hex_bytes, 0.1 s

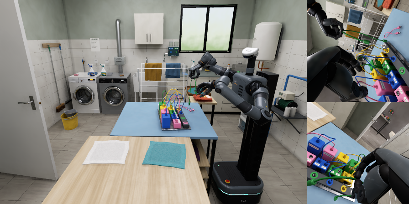R 364 354 1596, -1 100 -1, -100 0 8, 0, tips 18 36 107, 24 51 109, 6 45 63, -14 43 56. L 368 417 1339, -63 75 18, 4 26 -96, 36, tips 17 -20 124, 26 -73 125, 6 -73 125, -15 -73 121. Base. Camera 736, 0 34 94, 100 0 0

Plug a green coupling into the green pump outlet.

800800800800800800FF18008008008008008008008008008008008008037FC8048008008009FA800800800800800800800800800800800800800800800
